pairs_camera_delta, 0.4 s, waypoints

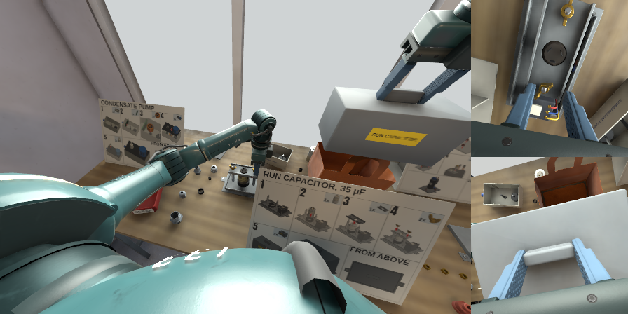R 330 -123 309, 7 48 87, 97 17 -17, 59. L 85 44 622, 0 72 69, 19 -68 71, 38. Base. Head 21 44. Camera 1418, 0 -72 -70

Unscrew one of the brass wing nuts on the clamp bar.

R: position x=+1 y=+0 z=-1 rotation rx=+0.0 ry=-0.1 rz=+0.1 grip=-10 | L: position x=+18 y=-15 z=+15 rotation rx=+0.3 ry=+2.3 rz=+2.1 | base forward=+0 left=+0 turn_left=+0.0
